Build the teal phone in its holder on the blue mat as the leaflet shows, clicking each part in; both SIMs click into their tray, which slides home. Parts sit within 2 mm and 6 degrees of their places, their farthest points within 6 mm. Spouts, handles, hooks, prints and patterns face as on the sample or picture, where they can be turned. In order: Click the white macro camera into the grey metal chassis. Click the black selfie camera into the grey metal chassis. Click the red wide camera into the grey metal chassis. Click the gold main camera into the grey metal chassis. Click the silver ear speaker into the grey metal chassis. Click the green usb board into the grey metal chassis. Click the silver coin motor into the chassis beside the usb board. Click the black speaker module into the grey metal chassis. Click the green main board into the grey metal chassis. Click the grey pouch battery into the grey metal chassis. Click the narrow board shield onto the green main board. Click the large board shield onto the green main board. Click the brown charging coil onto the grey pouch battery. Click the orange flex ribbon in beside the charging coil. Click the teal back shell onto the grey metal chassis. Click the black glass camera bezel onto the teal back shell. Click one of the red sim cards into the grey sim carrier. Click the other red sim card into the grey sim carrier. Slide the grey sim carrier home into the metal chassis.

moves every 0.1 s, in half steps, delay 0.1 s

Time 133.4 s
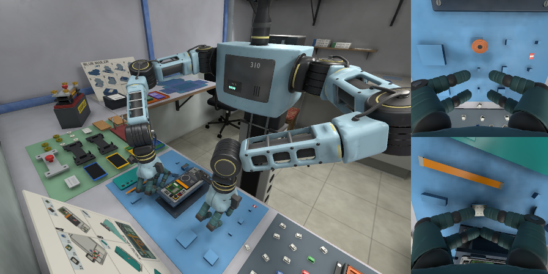C532 R458627369512599494542500591011t519486609i519513610m481507609r481493609e438545443 L510620337495600504567500574025t519521609i519480609m481480609r481520609e583536325

Rt500505498i500492495m500495496r500505496
Rt500506497i500491494m500494495r500506495
R501498503t500506496
R501494503i500490494r500506496
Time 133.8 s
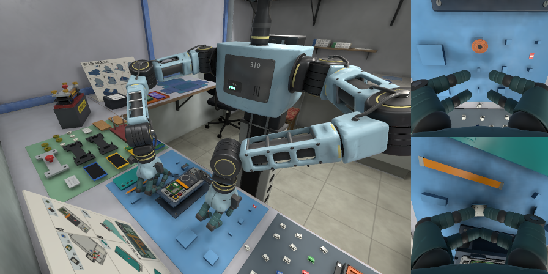C532 R458627369512599494542500591011t519487609i519513610m481506607r481494607e438545443 L510620337495600504567500574025t519521609i519480609m481480609r481520609e583536325

R501490503
R502482501
R502466501
R503452499501502498500
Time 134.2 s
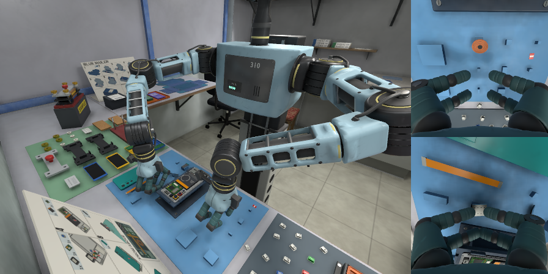C532 R458625369512599494542500591011t519487609i519513610m481506607r481495607e438544443 L510620337495600504567500574025t519521609i519480609m481480609r481520609e583536325

R511440494501506498500
R525436487500512500500
R548444475500520500500e511472476
R568456465500528500500e520476461
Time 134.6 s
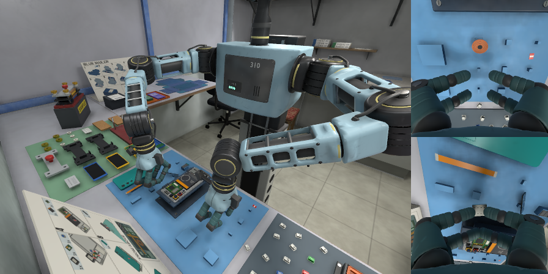C532 R461615367512599494547500588011t519487609i519513610m481506607r481495607e438540443 L510620337495600504567500574025t519521609i519480609m481480609r481520609e583536325

R580474457500534500500e530484443
R581492455500536500500
R568504465500530500500
R548508475500522500500
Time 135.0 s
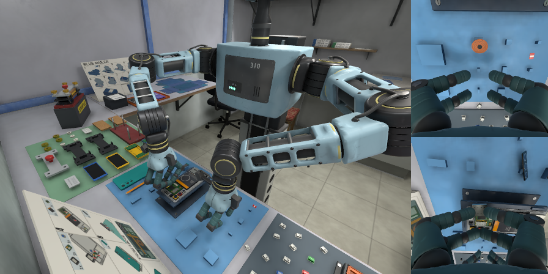C532 R473613360511599492563500578011t519487609i519513610m481506607r481495607e443538434 L510620337495600504567500574025t519521609i519480609m481480609r481520609e583537325

R527510488
R512510497
hold
R501504503498500499500
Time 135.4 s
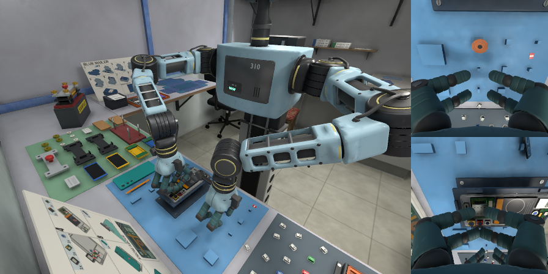C532 R476614358510599492567499574011t519487609i519513610m481506607r481495607e444538432 L510620337495600504567500574025t519521609i519480609m481480609r481520609e583537325

hold
hold
hold
R499502502499502497500
R499506502i500490492
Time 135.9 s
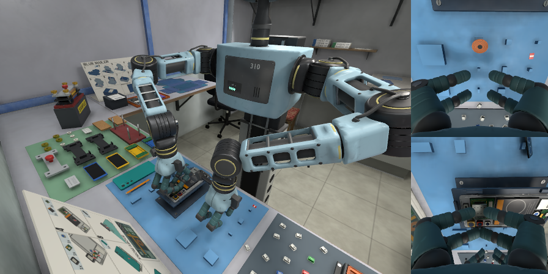C532 R477615358510599491567500574011t519487609i519513610m481506607r481495607e444539432 L510620337495600504567500574025t519521609i519480609m481480609r481520609e583537325

R497508501500504496500
R498506504
R498504504
R501504503t500504497i500492494m500496497r500504497
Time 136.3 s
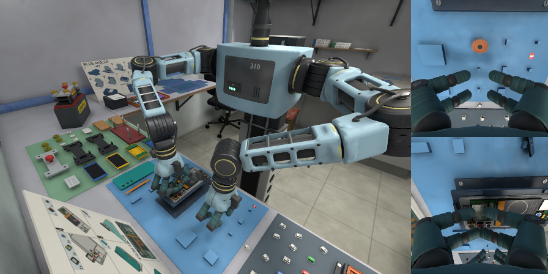C532 R476616358512599491568498573011t519487609i519513610m481506607r481495607e444540432 L510620337495600504567500574025t519521609i519480609m481480609r481520609e583537325

R501502503t500501499i500497498m500499499r500501499
Rt500499500i500501500m500501500r500499500
Rt500497500i500504500m500503500r500497500
Rt500495500i500506500m500505500r500495500
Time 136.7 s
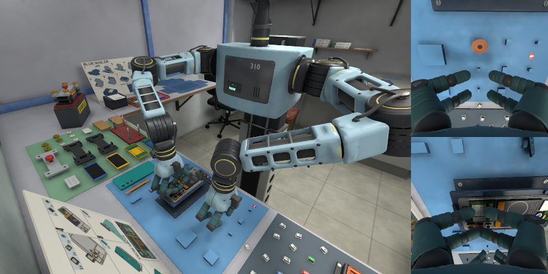C532 R476616358512599491568498573011t519486609i519513610m481507608r481494608e444540432 L510620337495600504567500574025t519521609i519480609m481480609r481520609e583537325

Rt500498500i500503500m500508500r500492500
Rm500507501r500492501
Ri500499499m500505501
Rr500497501
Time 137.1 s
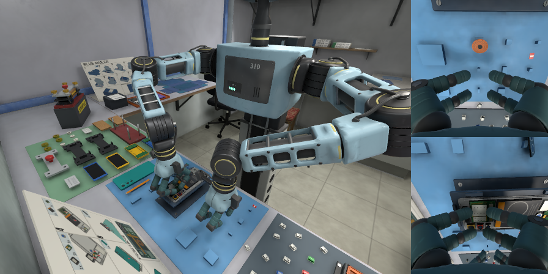C532 R476616358512599491568498573018t519483609i519518610m481514608r481487608e444540432 L510620337495600504567500574025t519521609i519480609m481480609r481520609e583537325

R499496502
R499494502
R499490502
R501490503t500505500i500495500m500496500r500505500
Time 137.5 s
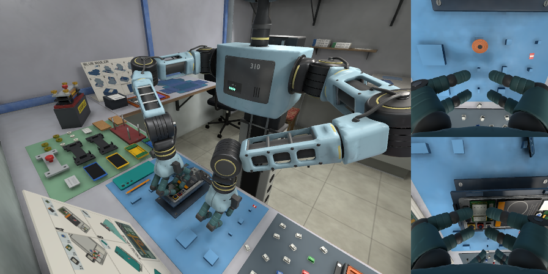C532 R476616358512599491568498573017t519483609i519517609m481516609r481484609e444540432 L510620337495600504567500574025t519521609i519480609m481480609r481520609e583537325

R504494502502500505500t500501499i500497499m500498499r500502499
R504498500504500511500t500504500i500496500m500496500r500504500
R504502500t500502499i500498499m500498499r500502499
R504504500t500502501i500498501m500498501r500502501
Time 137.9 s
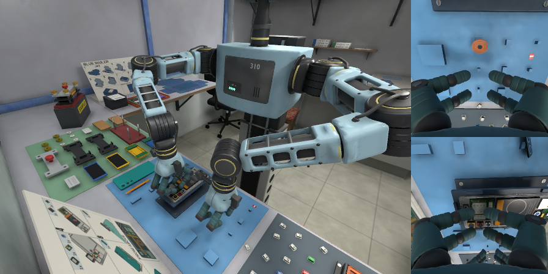C532 R477615358509599492568500573009t519487609i519513609m481513608r481488608e445539431 L510620337495600504567500574025t519521609i519480609m481480609r481520609e583537325

R502510501t500501499i500497498m500498499r500503499
R501518503t500500501i500500501m500501501r500500501
R501524503m500500501
R501526503t500500501i500501501
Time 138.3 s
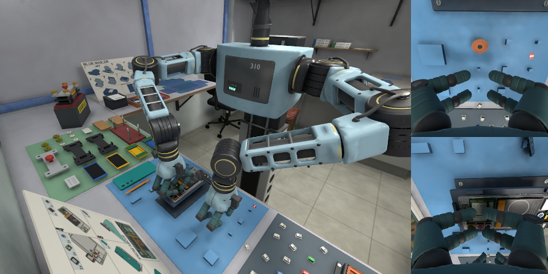C532 R477616357508599492568500573007t519488608i519511608m481512608r481489609e446539430 L510620337495600504567500574025t519521609i519480609m481480609r481520609e583537325

R501530503
R501530503
R501530503t500499502i500500502m500498499r500502499
Rt500501501i500497501m500495497r500505497
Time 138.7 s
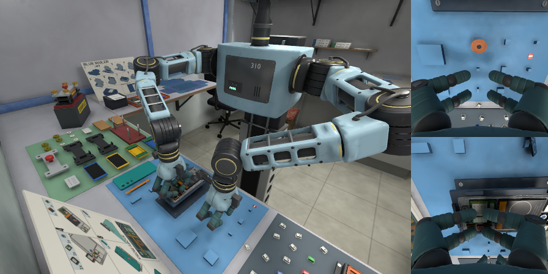C532 R477617357506600493568501573006t519489606i519511606m481512609r481488609e446540429 L510620337495600504567500574025t519521609i519480609m481480609r481520609e583537325

R500516504t500503500i500495499m500493495r500507495 L498500499
R502506505i500495499m500494495r500507495
R504494506i500497500m500496497r500504497
R504482506t500500502i500499501m500499500r500501500
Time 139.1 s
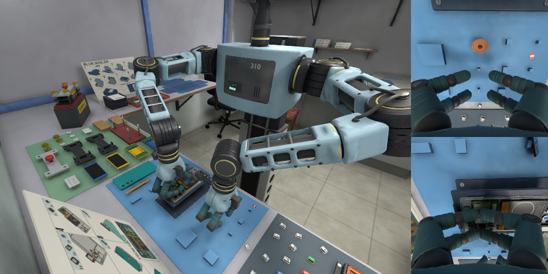C532 R476618357506600493568501573000t518492605i519507604m481507605r481494605e446540429 L510620337495600504567500574025t519521609i519480609m481480609r481520609e583537325

R504476506t500497504i500505505m500505504r500494504
R502474505t500496504
R501480503t500497502
R499484502t500499501m500502501r500498501
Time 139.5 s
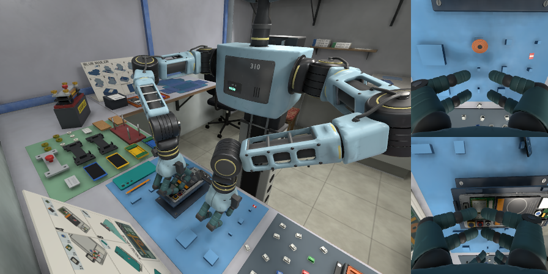C532 R477614358508599492568500573006t518488609i519511609m481511609r481489609e445538430 L510620337495600504567500574025t519521609i519480609m481480609r481520609e583537325

R499488502
hold
hold
hold
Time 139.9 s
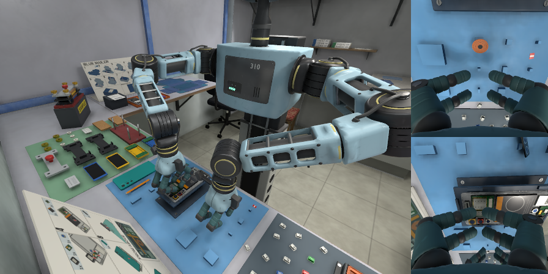C532 R477613357508599492568500573007t518488609i519511609m481511609r481489609e445538431 L510620337495600504567500574025t519521609i519480609m481480609r481520609e583537325

hold
R498498504500494500500t500501500r500501500 L499494502
R493500506502486501500 L498490504
R476500514501466503500 L491488509
R460500522503442503500 L486492516
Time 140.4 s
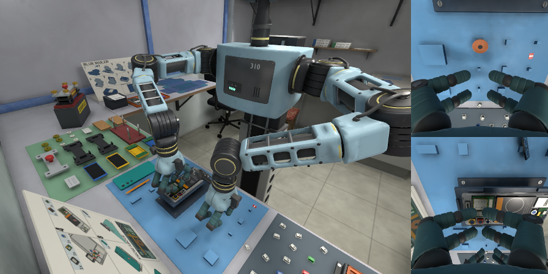C532 R475613358508599494563500578006t518489609i519511609m481511609r481489609e445538431 L510619337495600504567500574025t519521609i519480609m481480609r481520609e583536325

R439500530502416505500 L480504520
R423500536501396507500 L480518522
R412502542500384509500 L480526520
R406506544500378509500 L486526516
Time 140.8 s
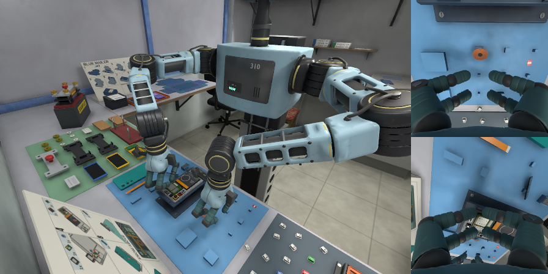C532 R466613362507600498524500597006t518489609i519511609m481511609r481489609e442538434 L507620340495600504567500574025t519521609i519480609m481480609r481520609e580537325

R402518544500376509500 L491520509
R403530542499378508500 L498514505
R409540538497390507500 L501508503
R420542532497406507500 L501504503
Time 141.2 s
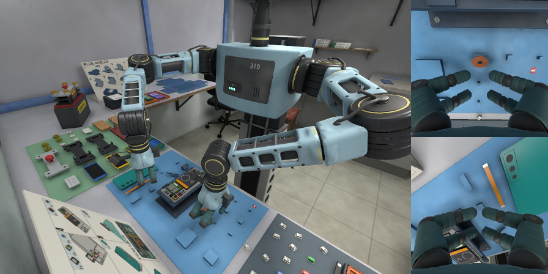C532 R448617370503600501451501587006t518489609i519511609m481511609r481489609e438540442 L505624341495600504567500574025t519521609i519480609m481480609r481520609e577539325

R442538522498432505500
R465528515498456504500
R483518508 L502500501
R496512505
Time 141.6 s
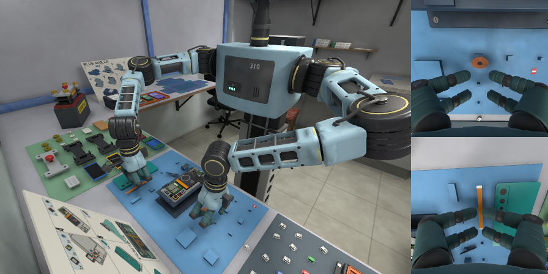C532 R441622373501600501427500568006t518489609i519511609m481511609r481489609e437542445 L505624341495600504567500574025t519521609i519480609m481480609r481520609e577539325

hold
R502504501
hold
hold
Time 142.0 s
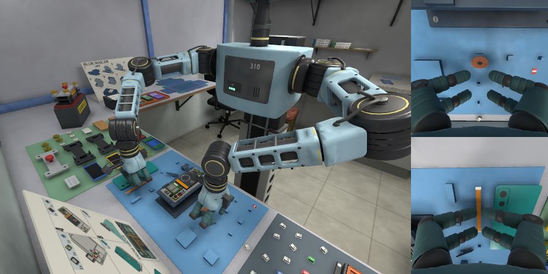C532 R440624373501600500426500567006t518489609i519511609m481511609r481489609e437542445 L505624341495600504567500574025t519521609i519480609m481480609r481520609e577539325

hold
R501492503e500492500 L498506505
R498486504e499488502 L494514508
R488476512 L491520509
R476472524 L491518509498500499500
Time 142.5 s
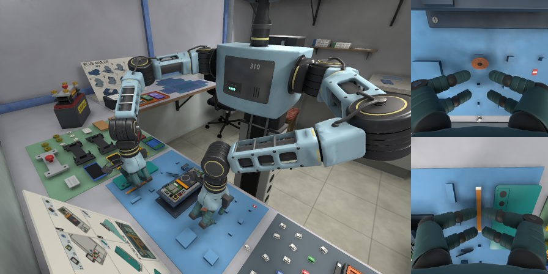C532 R440622373500600500426500567006t518489609i519511609m481511609r481489609e437541446 L505625342495600504567500574025t519521609i519480609m481480609r481520609e576540326

R462474536 L494514508
R455478542 L497510507
R461488539
R469494530 Lt500495500i500505500m500505500r500495500
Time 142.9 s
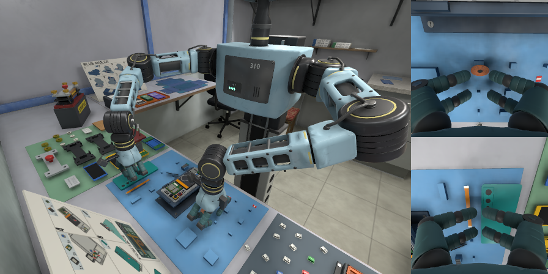C532 R435619377500600500426500567006t518489609i519511609m481511609r481489609e435539450 L503628343496600504567500574025t519521609i519480609m481480609r481520609e574541326

R483498519
Lt500495500i500505500m500505500r500495500
Lt500495500i500505500m500505500r500495500
R501498503 Lt500498499i500502499m500502499r500499499
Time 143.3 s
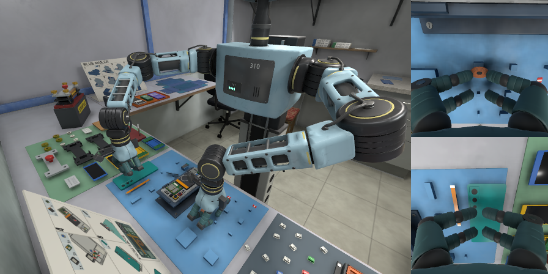C532 R431618381501600500426500567006t518489609i519511609m481511609r481489609e434539454 L503628343496600503567500574017t519516610i519483610m481485609r481515609e574541326

Lt500498497i500503497m500501498r500499498
Lr500500499
L502498501t500498498
L501494503
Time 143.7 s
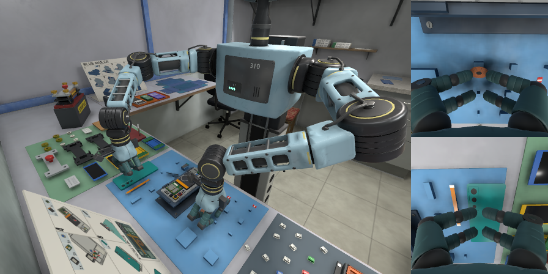C532 R431618381501600500426500567006t518489609i519511609m481511609r481489609e434539454 L503628343496600503567500574017t519516609i519483610m481486608r481514608e574541326

L501488503
L501482503
L499468506499494497500
L495452517496484494500
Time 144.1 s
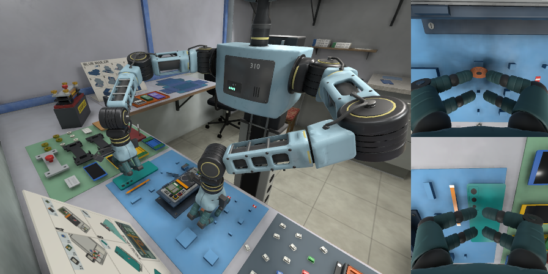C532 R431618381501600500426500567006t518489609i519511609m481511609r481489609e434539454 L503627343496600503567500575017t519516609i519483609m481486607r481514608e574541326

L481438544488460482500
L466432572481432468500
L450436598479408454500
L440446611482394446500e335490580
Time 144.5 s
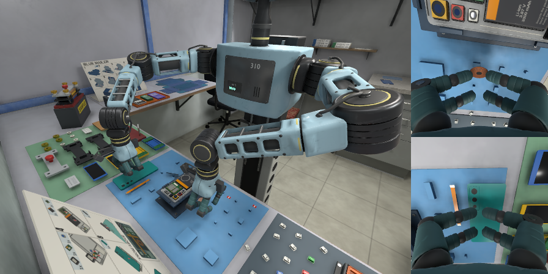C532 R431618381500600500426500567006t518489609i519511609m481511609r481489609e434539454 L500617350507600497547499588017t519516609i519483609m481486607r481514608e561536330

L437462617490390443500
L440478611496396444500
L455492587502418457500
L470502559504444471500
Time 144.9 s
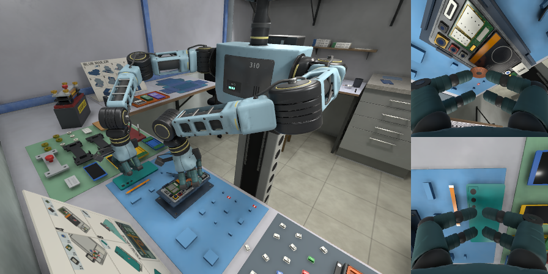C532 R431618381501600500426500567006t518489609i519511609m481511609r481489609e434539454 L492611366535594503495499600017t519516609i519483609m481486607r481514608e543537341

L484506530504470486500
L494508513
L500506504
L502504501t500499500i500504498
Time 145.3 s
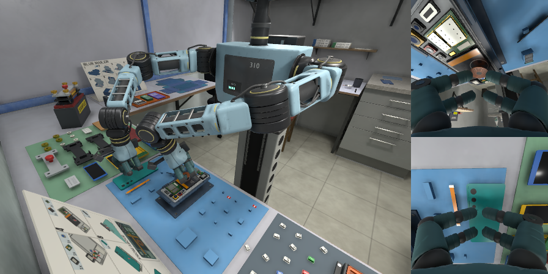C532 R431618381501600500426500567006t518489609i519511609m481511609r481489609e434538454 L488612373545588514470500595017t519516609i519483609m481486607r481514608e535542350

L503502499
hold
hold
hold
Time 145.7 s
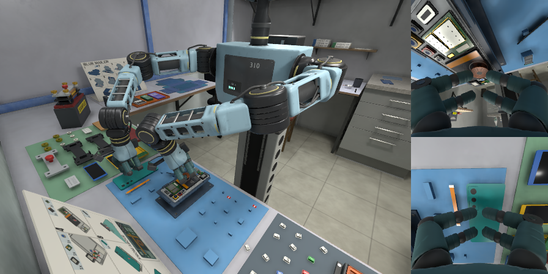C532 R431618381501600500426500567006t518489609i519511609m481511609r481489609e434539454 L488612374545588515470500595017t519517610i519483609m481486607r481514608e535542350

hold
hold
R503498499 L504498500
hold
hold
L504500500
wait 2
L503502499
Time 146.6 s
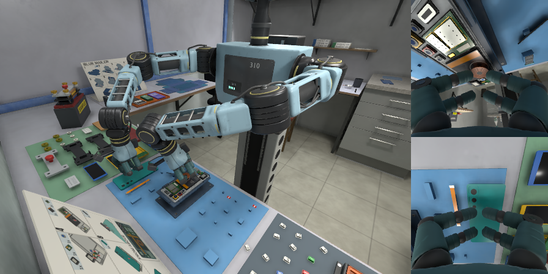C532 R431618381501600500426500567006t518489609i519511609m481511609r481489609e434539454 L488612373545588514470500595017t519517610i519483609m481486607r481514608e535542350

L503504499499498502500
L501506498
L503506499
L503504499499500502500
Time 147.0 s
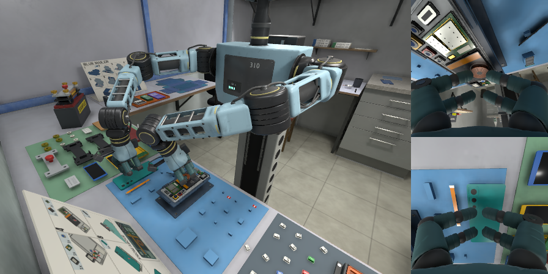C532 R431618381501600500426500567006t518489609i519511609m481511609r481489609e434539454 L488613373544589515469500595017t519517610i519483609m481486607r481514608e535542349

L502504501i500502498
Lt500499500i500501500
Lt500501500i500499500m500499500r500501500
Lt500504500i500497500m500497500r500504500
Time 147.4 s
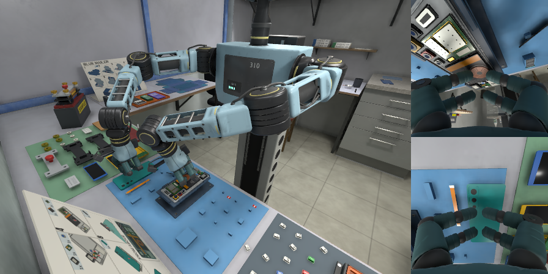C532 R431618381501600500426500567006t518489609i519511609m481511609r481489609e434539454 L487614373544589514469500595018t519517610i519483609m481486607r481514608e535543350

L504498500i500496500m500496500
Li500497500m500496501r500504501
Li500499500m500496501r500503501
hold
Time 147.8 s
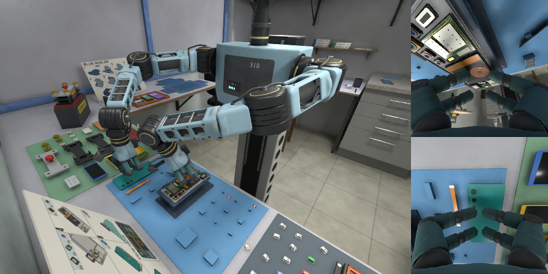C532 R431618381501600500426500567006t518489609i519511609m481511609r481489609e434539454 L488614373544589514469500595025t519521610i519480609m481482608r481518608e535542349

Lm500498501
L502496501t500500499r500501500
L502494501
L502490501
L504488500t500495500i500505500m500505500r500495500
L504488500498500505500
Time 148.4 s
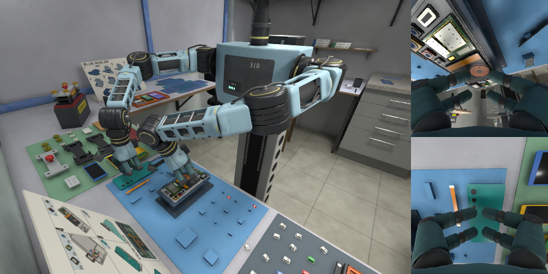C532 R431618381501600500426500567006t518489609i519511609m481511609r481489609e434539454 L487613373544589514469500595024t519520609i519480609m481480609r481520609e535542349

L506488501494500513500t500495500i500505500m500505500
L506488501491500526500t500495500i500505500m500505500r500496500
L508492501487500538500t500498499i500503498m500502499r500498499
L508500501484500546500t500498500i500502500m500502500r500498500
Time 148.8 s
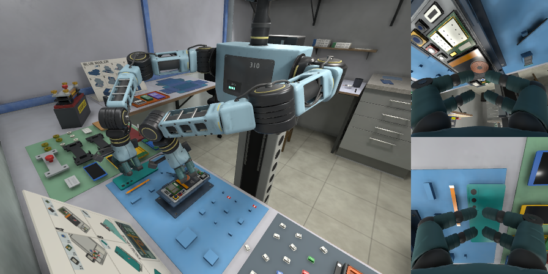C532 R431618381501600500426500567006t518489609i519511609m481511609r481489609e434539454 L488611373536593511469501595011t519514609i519486609m481486609r481514609e540538344

L510512502483500547500t500499499i500502499m500502499r500498499
L507518503487500540500t500500501i500500501m500500501r500500501
L507518505492500529500t500499499i500502499m500502499r500498499
L505514502497500516500t500500501i500500501m500500501r500500501
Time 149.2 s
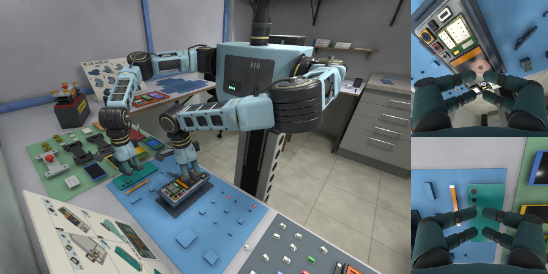C532 R431618381501600500426500567006t518489609i519511609m481511609r481489609e434539454 L488613373512599503469501595009t519513609i519488609m481488609r481513609e547535338

L504512502499500508500
L502516501t500500501
L502522501
L502524501
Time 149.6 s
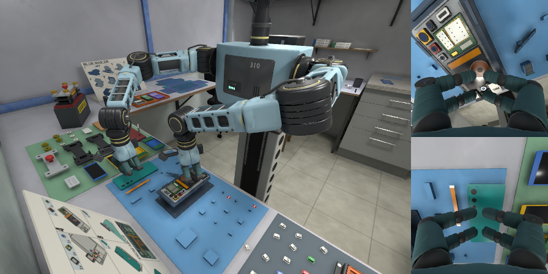C532 R431618381501600500426500567006t518489609i519511609m481511609r481489609e434539454 L488615373507600502469501595009t519513609i519488609m481488609r481512609e548535337

L503526499
L503528499
R501500498 L503530497
hold
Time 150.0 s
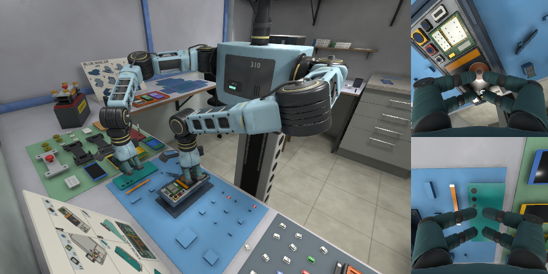C532 R431618381500600500426500567006t518489609i519511609m481511609r481489609e434539453 L488617374505600501469501595008t519511607i519488607m481488609r481513609e548537337

L503526497t500501502i500500502m500502499r500498499
L503516497i500500502r500497498
L503506497
L503494497
